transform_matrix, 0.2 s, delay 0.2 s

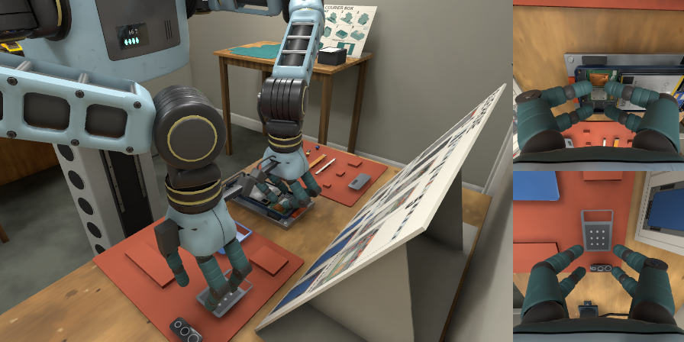R 427 -274 64, 0 0 -100, 97 -23 0, 39, tips 19 -28 131, 19 27 131, -19 27 131, -19 -28 131. L 429 -13 17, 1 6 -100, -98 21 0, 13, tips 19 14 109, 19 -15 109, -19 -15 109, -19 15 109. Base. Camera 625 -497 405, -41 76 -51, 88 47 -2
right matrix: 0.228 0.974 -0.002 0.427 0.974 -0.228 -0.001 -0.274 -0.001 -0.002 -1.000 0.064; gripper: 0.039; thumb: 0.019 -0.028 0.131; index: 0.019 0.027 0.131; middle: -0.019 0.027 0.131; ring: -0.019 -0.028 0.131
left matrix: -0.211 -0.977 0.014 0.429 -0.975 0.211 0.062 -0.013 -0.063 0.000 -0.998 0.017; gripper: 0.013; thumb: 0.019 0.014 0.109; index: 0.019 -0.015 0.109; middle: -0.019 -0.015 0.109; ring: -0.019 0.015 0.109
base: 0.000 0.000 0.000

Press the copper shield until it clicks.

right gripper: 0.038; index: 0.019 0.028 0.131; middle: -0.019 0.028 0.131
left matrix: -0.208 -0.977 0.035 0.429 -0.965 0.211 0.154 -0.010 -0.158 -0.002 -0.987 0.019; gripper: 0.000; thumb: 0.019 0.006 0.109; index: 0.019 -0.007 0.109; middle: -0.019 -0.008 0.109; ring: -0.019 0.009 0.109
